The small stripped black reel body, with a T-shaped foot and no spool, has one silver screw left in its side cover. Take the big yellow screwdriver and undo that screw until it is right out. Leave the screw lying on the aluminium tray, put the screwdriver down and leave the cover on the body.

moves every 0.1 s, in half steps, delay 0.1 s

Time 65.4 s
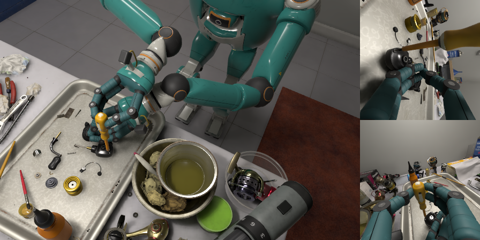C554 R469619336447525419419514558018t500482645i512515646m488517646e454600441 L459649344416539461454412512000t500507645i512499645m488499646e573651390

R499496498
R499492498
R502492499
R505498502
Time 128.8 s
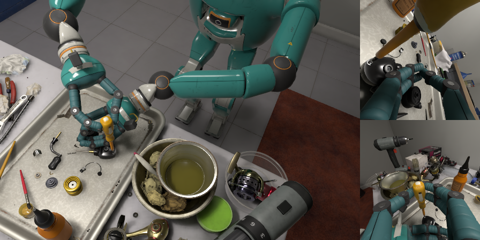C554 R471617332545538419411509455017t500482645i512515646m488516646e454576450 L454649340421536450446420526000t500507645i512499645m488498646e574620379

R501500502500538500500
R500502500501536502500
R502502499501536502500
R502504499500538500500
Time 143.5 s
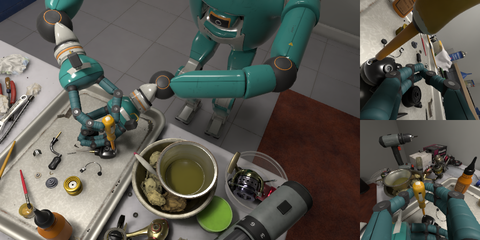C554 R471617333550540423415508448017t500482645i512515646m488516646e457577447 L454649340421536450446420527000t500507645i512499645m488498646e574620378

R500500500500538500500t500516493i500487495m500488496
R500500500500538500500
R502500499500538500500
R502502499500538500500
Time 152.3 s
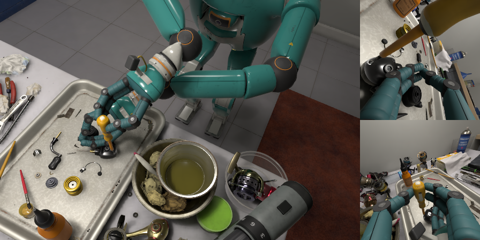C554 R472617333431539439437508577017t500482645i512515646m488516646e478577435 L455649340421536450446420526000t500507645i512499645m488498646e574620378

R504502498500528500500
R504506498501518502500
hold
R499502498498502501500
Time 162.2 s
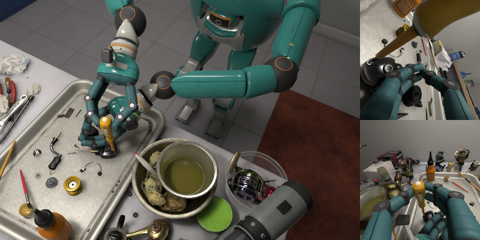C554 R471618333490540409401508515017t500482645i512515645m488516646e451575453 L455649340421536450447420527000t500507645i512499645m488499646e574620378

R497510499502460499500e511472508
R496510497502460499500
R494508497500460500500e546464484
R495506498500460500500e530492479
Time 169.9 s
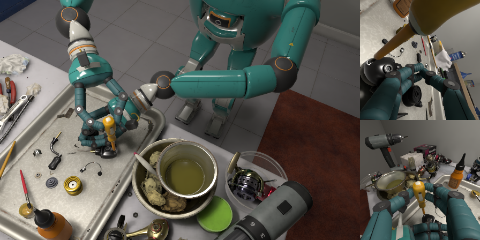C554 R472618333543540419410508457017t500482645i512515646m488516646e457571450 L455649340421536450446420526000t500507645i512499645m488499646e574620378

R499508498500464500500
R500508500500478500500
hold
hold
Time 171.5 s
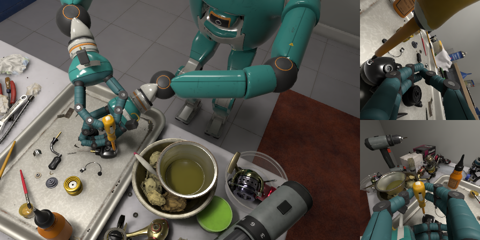C554 R472617333536540416407508464017t500482645i512515646m488516646e455570453 L455649340421536450446420526000t500507645i512499645m488498646e574620378

R500502500500538500500
R502500499500536500500
R502502499500536500500e489518497
R502502499500538500500e488528491
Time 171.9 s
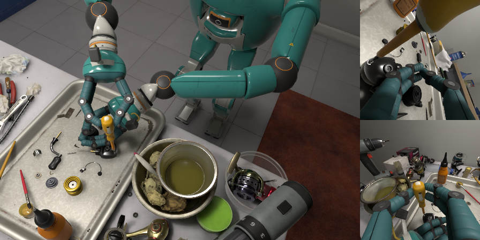C554 R472617333511541409401508492017t500482645i512515646m488516646e454568455 L455649340421536450446420526000t500507645i512499645m488498646e574620378

R502502499500538500500e494530485
R502500499500538500500
R504502498500538500500
R504500498500538500500t500518492i500486494m500488495
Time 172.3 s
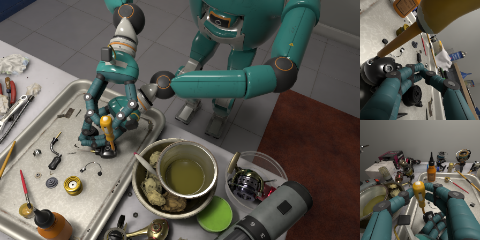C554 R472617333485541410402508520017t500482645i512515646m488516646e453573452 L455649340421536450446420526000t500507645i512499645m488498646e575620378

R504500498501538502500
R503500496501538502500
R503500496500538500500
R504502498500538500500t500516494i500487495m500489496
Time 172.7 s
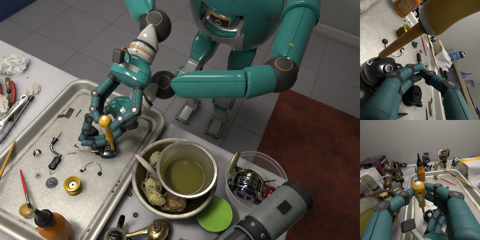C554 R472617333460541418412508547017t500482645i512515646m488516646e463573445 L455649340421536450446420526000t500507645i512499645m488498646e574620378

R505502497500538500500
R504502495500538500500t500518493i500486495m500488496
R503502496500536500500t500517493i500487495m500489496
R504502498501536502500
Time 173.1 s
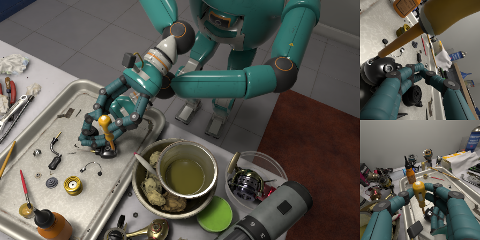C554 R472617333438541433429508570017t500482645i512515646m488516646e475576437 L455649340421536450446420526000t500507645i512499645m488498646e574620378

R505500497501536502500
R505502497500528500500
R502504499500518500500
R499502498498510501500
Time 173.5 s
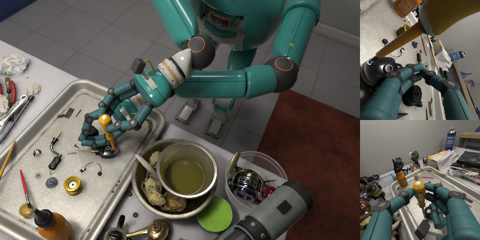C554 R473617333424542451449508585017t500482645i512515646m488516646e489582430 L455649340421536450446420526000t500507645i512499645m488498646e574620378

hold
hold
hold
R499504498
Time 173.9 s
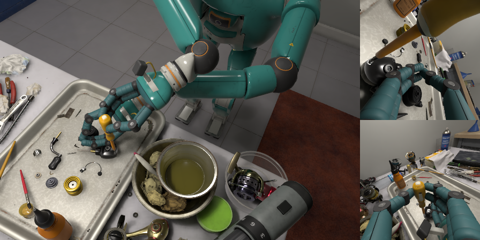C554 R473617333421541454453508588017t500482645i512515646m488516646e492584429 L455649340421536450446420526000t500507645i512499645m488498646e575620378

R496506497502500499500
R496508497
R499506498
R500508500
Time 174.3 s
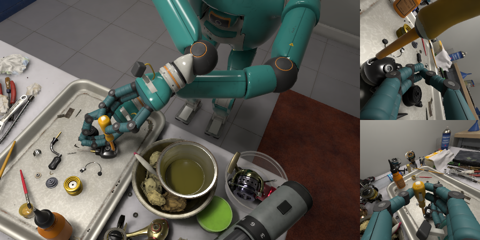C554 R473618333422542454453508588017t500482645i512515646m488516646e492585429 L455649340421536450446420526000t500507645i512499645m488498646e575620378

R499508498500496500500t500519492i500484494m500486495
R497508499502482499500t500521491i500483493m500484494
R496508500502470499500t500523489i500481492m500483493
R492508502502462499500
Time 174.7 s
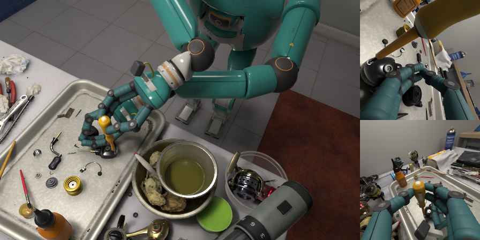C554 R473618333426541447445508583017t500482645i512515646m488516646e488583430 L455649340421536450446420526000t500507645i512499645m488499646e574620378

R494508501502460499500e427466538
R495508503501460497500e436468537
R496508502501460497500e439476538
R496508502502460499500e436490537
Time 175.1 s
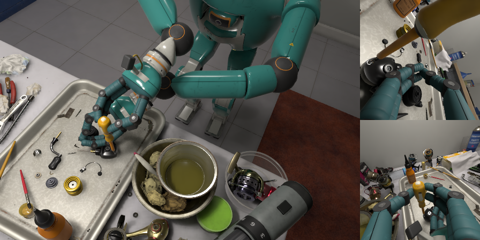C554 R472618333444541428424508564017t500482645i512515646m488516646e474575438 L455649340421536450446420526000t500507645i512499645m488499646e575620378

R496508500502460499500e438498536
R494508501502460499500e445496537
R494508501502460499500e447502536
R496508500502460499500e452506533
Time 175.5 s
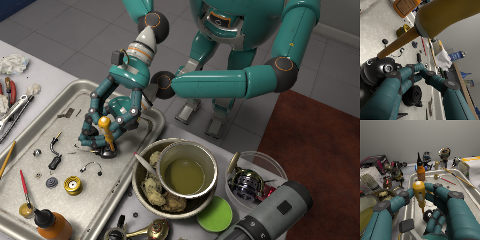C554 R472618333467541415408507539017t500482645i512515646m488516646e461573446 L455649340421536450446420526000t500507645i512499645m488499646e575620378

R496508500502460499500
R496508500502460499500
R496510500502460499500
R496510500502460499500
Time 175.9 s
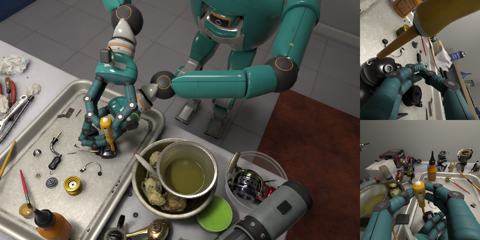C554 R472618333493542409401508511017t500482645i512515646m488516646e452574453 L455649340421536450446420526000t500507645i512499645m488499646e575620378

R497512499502460499500
R496510497502462499500
R495508498500466500500e554456482
R495506498500468500500e530488484
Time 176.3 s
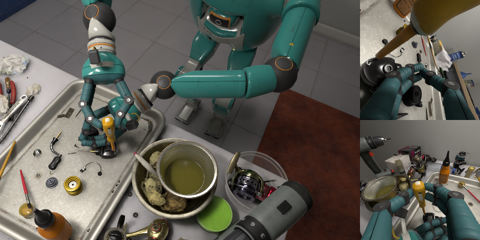C554 R472618333519541411402507482017t500482645i512515646m488516646e455568454 L455649340421536450446420526000t500507645i512499645m488499646e575620378

R495506498502464499500e512514480
R497506499503460501500e499532478
R499506498503460501500
R499506498502460499500e491560471
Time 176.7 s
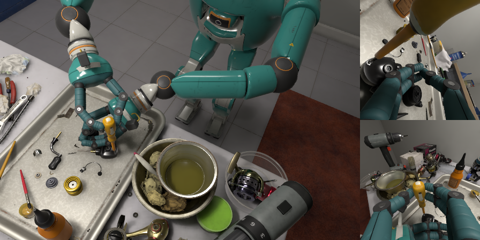C554 R472618333542542419410507457017t500482645i512515646m488516646e458569450 L455649340421536450446420526000t500507645i512499645m488499646e575620378

R501508497500460500500
R495508498500470500500
R500508500
R500508500502496499500
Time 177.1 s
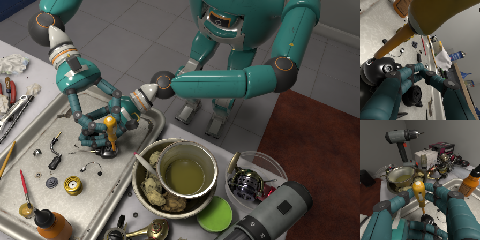C554 R472618333560541432423507436017t500482645i512515646m488516646e459582443 L455649340421536450446420526000t500507645i512499645m488499646e575620378

R500508500
hold
R502504499
R502498499
R503494501502508499500
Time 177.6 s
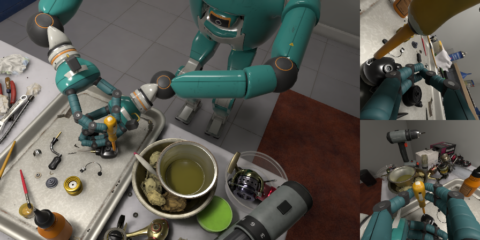C554 R472618333561541432423507436017t500482645i512515646m488516646e459583443 L455649340421536450446420526000t500507645i512499645m488499646e575620378

R502494499500524500500t500521491i500483493m500485494
R500494500500534500500t500516494i500487495m500489496e482446542
R499498503500536500500t500517493i500486494m500488495
R499500503500536500500t500516494i500487495m500489496
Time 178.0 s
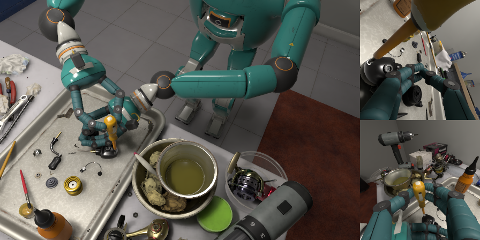C554 R472617333550542424415508448017t500482645i512515646m488516646e457575448 L455649340421536450446420526000t500507645i512499645m488498646e575620378

R501502502501538502500t500516493
R502500499501538502500
R500500500500538500500t500518492i500486494m500488495
R500500500500538500500t500516493i500487495m500489496
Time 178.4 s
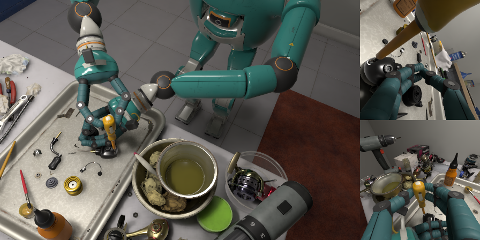C554 R472617333526542413404507474017t500482645i512515646m488516646e456567454 L455649340421536450446420526000t500507645i512499645m488498646e575620378

R500502500500538500500e498502501
R503502496500538500500e494516494
R501504497501538502500e495524487
R502500499501536502500e498526483
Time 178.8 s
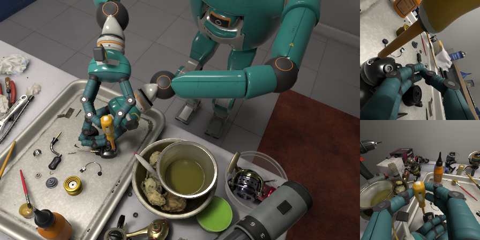C554 R472617333501542409400508503017t500482645i512515646m488516646e455568454 L455649340421536450446420526000t500507645i512499645m488498646e575620378

R502502499500536500500e508522477
R501502497500538500500
R503502496500538500500t500518493i500486494m500488495
R504500498500538500500
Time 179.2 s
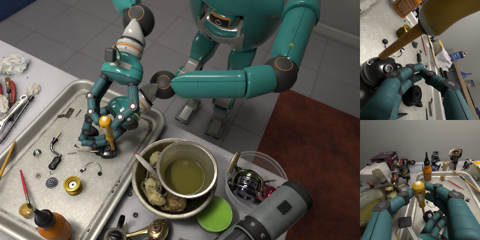C554 R472617333475542413405508530017t500482645i512515646m488516646e457572449 L455649340421536450446420526000t500507645i512499645m488498646e575620378

R504500498500538500500t500516494m500489496
R504500498500538500500
R503502496500538500500t500516493i500487495
R503502496501538502500
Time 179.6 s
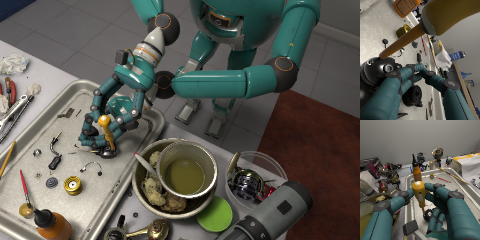C554 R472617333452542423418508556017t500482645i512515646m488516646e468572442 L455649340421536450446420526000t500507645i512499645m488498646e575620378

R504500495499538503500
R504500495498536501500
R504502495500536500500
R503502496500532500500
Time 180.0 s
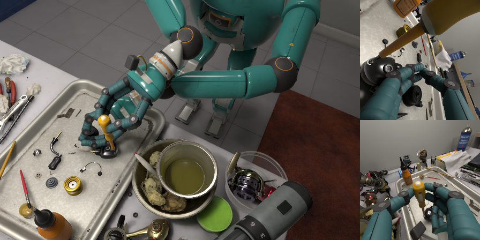C554 R472617333432542440437508577017t500482645i512515646m488516646e481577434 L455649340421536450446420526000t500507645i512499645m488498646e575620378

R504504498500524500500
R500502500500514500500
R500502500
Li500498500
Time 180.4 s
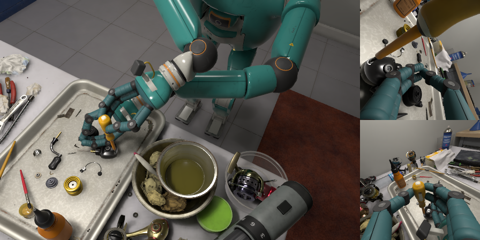C554 R473617333422542454452508587017t500482645i512515646m488516646e492583429 L455649340421536450446420526000t500507645i512499645m488498646e574620378

Lt500499499
hold
R499502498
R499504498
R500506500499500503500
R502508499
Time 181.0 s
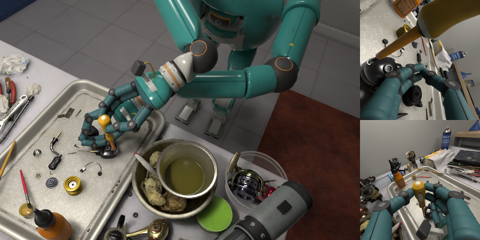C554 R473618333422542454452508587017t500482645i512515646m488516646e492584429 L455649340421536450446420526000t500508644i512499645m488498646e575620378

R501506497500500500500
R499506498
R497508499502492499500t500519492i500485494m500487495
R496508500502476499500t500521490i500483492m500485494
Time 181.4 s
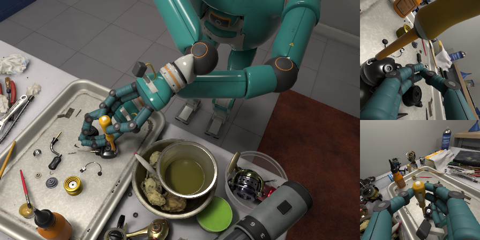C554 R473618333422541453452508587017t500482645i512515646m488516646e492584429 L455649340421536450446420526000t500508644i512499645m488498646e575620378

R495508503500464500500t500523489i500481492m500483493
R493508504502460499500 Lt500498500
R494506501501460497500
R494508501501460497500
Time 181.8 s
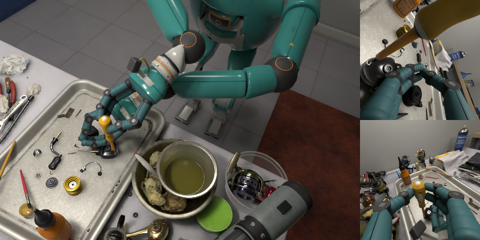C554 R472618333434541437434507574017t500482645i512515646m488516646e479577435 L455649340421536450446420527000t500508645i512499645m488499646e575620378

R496508502502460499500 Lt500498499
R496508502502460499500e447484536
R496508500502460499500e447492536 L502510499
R494508501502460499500e443500538
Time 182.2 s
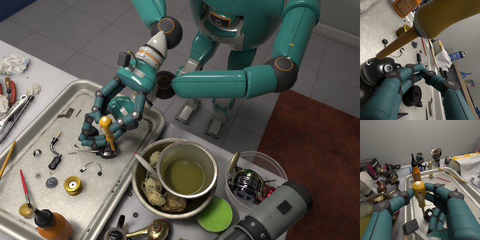C554 R472618333455541420415508552017t500482645i512515646m488516646e466572443 L455649340421536450446420527000t500507645i512499645m488498646e575620378

R494508501502460499500
R494508501502460499500
R496508500502460499500
R496508500502460499500
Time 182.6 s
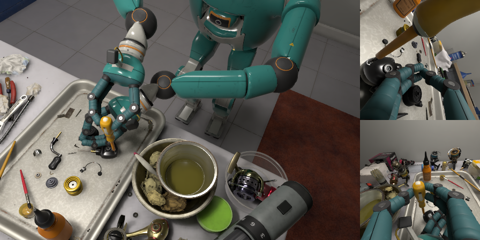C554 R472618333480541411404508525017t500482645i512515646m488516646e455573451 L455649340421536450447420527000t500507645i512499645m488498646e575620378

R495510498503460501500e473508522
R495510498502460499500e490494515
R495510498500460500500e525464500
R495508498500460500500e548454487
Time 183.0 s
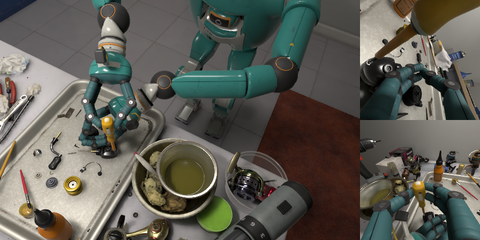C554 R472618333507541409400508496017t500482645i512515646m488516646e450573455 L455649340421536450446420527000t500507645i512499645m488498646e575620378

R495506498502460499500e544474480
R495506498500460500500
R497506499501460502500e502528478
R499506498503460501500e489548476
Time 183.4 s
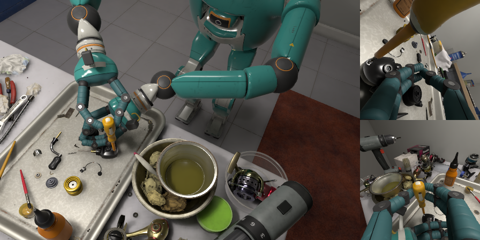C554 R472618333533541415406508467017t500482645i512515646m488516646e458568452 L455649340421536450446420527000t500507645i512499645m488498646e575620378

R499506498502460499500
R498506496502462499500
R499508498502470499500
R500508500500484500500
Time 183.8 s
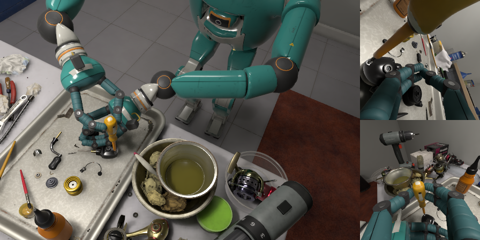C554 R473618333556541428419508441017t500482645i512515646m488516646e458579445 L455649340421536450446420526000t500507645i512499645m488498646e575620378

Li500499500
R500508500
hold
R500504500
R500498500
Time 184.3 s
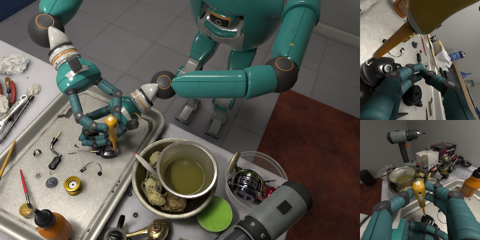C554 R473618333561541432424507436017t500482645i512515646m488516646e459582443 L455649340421536450446420526000t500507645i512499645m488498646e575620378

R500494500502508499500
R500494500502524499500t500521491i500483493m500485495e482458533
R498494501500534500500t500516494i500487495m500489497
R501498502500536500500t500517493i500486494m500488496 L499510498
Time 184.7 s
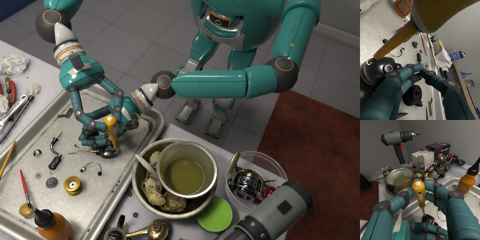C554 R472617333553541426417508445017t500482645i512515646m488516646e457578446 L455649340421536450446420526000t500507645i512499645m488498646e575620378

R501500502501538502500t500520491i500484493m500486494
R500502500501538502500t500516494i500486495m500489496
R500500500500538500500t500518492i500486494m500488495
R500502500500538500500t500516493m500489496
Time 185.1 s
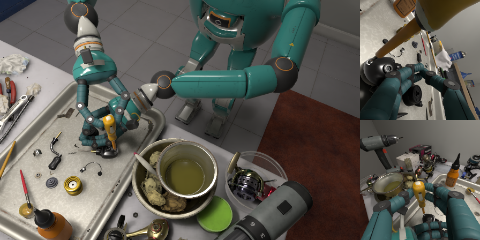C554 R472617333530541414405508471017t500482645i512515646m488516646e455569453 L455649340421536450446420526000t500507645i512499645m488498646e575620378

R500500500500538500500
R502502499500536500500i500486495e494506501
R504502498501536502500e490520494
R502502499501538502500e490528490
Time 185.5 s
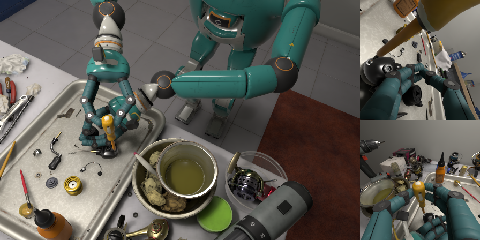C554 R472617333505541409400508499017t500482645i512515646m488516646e455567455 L455649340421536450446420526000t500507645i512499645m488498646e575620378

R500502500500538500500
R499502498500538500500
R503500496500538500500
R504500498500538500500t500518493i500485494m500488496
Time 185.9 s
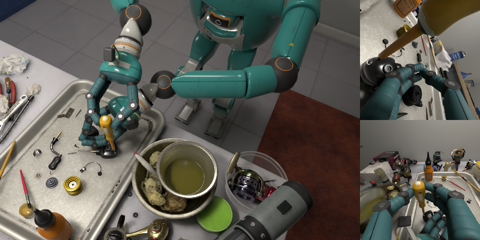C554 R472617333479542412404508527017t500482645i512515646m488516646e456571451 L455649340422536450446420526000t500507645i512499645m488498646e575620378

R504500498498538501500
R504500498498538501500t500516493i500486494m500489496
R503502496500538500500t500517493i500485494m500488495
R503502496501538502500t500516493i500486494
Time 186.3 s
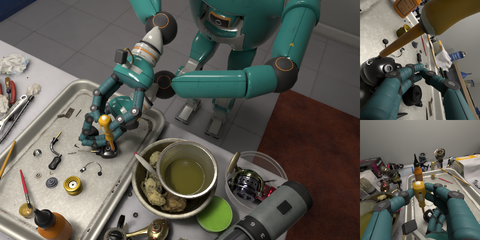C554 R472617333454541421416508553017t500482645i512515646m488516646e465571444 L455649340421536450446420526000t500507645i512499645m488498646e575620378

R504502495501538502500
R504500495500538500500m500489496
R503500496500536500500
R504500498500536500500
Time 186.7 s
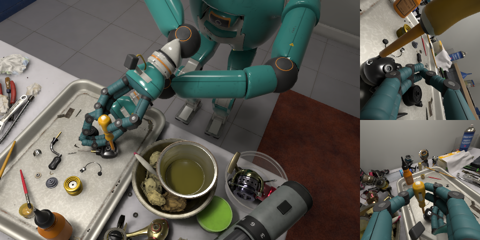C554 R472617333434542438434508575017t500482645i512515646m488516646e479575436 L455649340421536450446420526000t500507645i512499645m488498646e575620378

R505502497500532500500
R504504495500524500500
R501504497501514502500
hold
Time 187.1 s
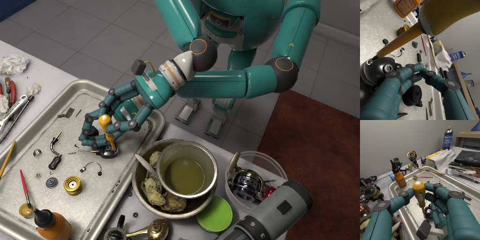C554 R473617333422542453452508587017t500482645i512515646m488516646e491582430 L455649340421536450446420526000t500507645i512499645m488498646e575620378

R500502500498500501500
hold
hold
R499500498
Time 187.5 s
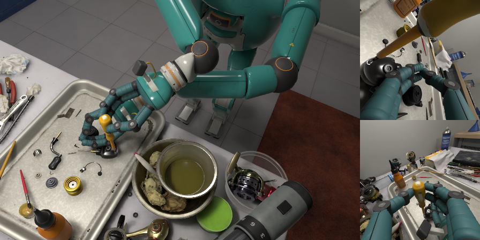C554 R473617333422541454452508588017t500482645i512515646m488516646e493583429 L455649340421536450446420526000t500507645i512499645m488498646e575620378

R499502498
R499504498
R499506498502500499500
R500506500
R500506500
R499508498
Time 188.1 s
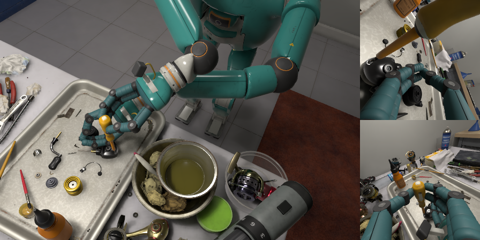C554 R473618333422542454452508588017t500482645i512515646m488516646e493584429 L455649340421536450446420526000t500507645i512499645m488498646e575620378

R499508498500492500500t500519492i500485493m500487495
R497508499500476500500t500521490i500483492m500485494
R494508501502464499500t500524489i500481492m500483493
R493508504502460499500
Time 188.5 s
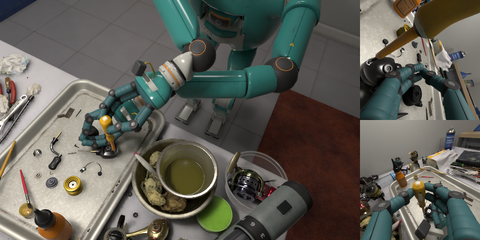C554 R473618333425541447445508583017t500482645i512515645m488516646e488581431 L455649340421536450446420526000t500507645i512499645m488498646e575620378

R495508503502460499500t500523489e434464538
R494508501502460499500
R496502500502462499500
R496500502501462497500t500521491i500483493m500485495
